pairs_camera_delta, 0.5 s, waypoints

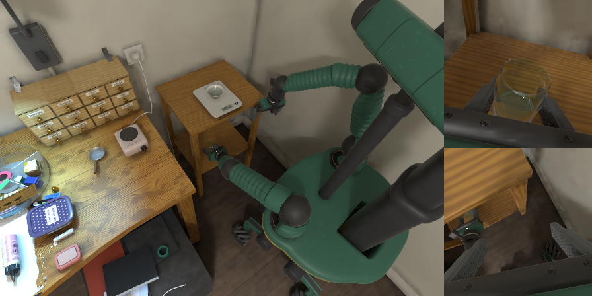R 214 -164 1230, -11 34 93, 95 -26 20, 110. L -82 -4 1565, -47 -32 83, 85 -42 32, 64. Base. Camera 1580, 2 -58 -82

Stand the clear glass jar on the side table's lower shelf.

R: position x=+0 y=+0 z=+0 rotation rx=+0.0 ry=+0.0 rz=+0.0 grip=+1 | L: position x=+0 y=+1 z=+0 grip=+46 | base forward=+0 left=+0 turn_left=+0.0
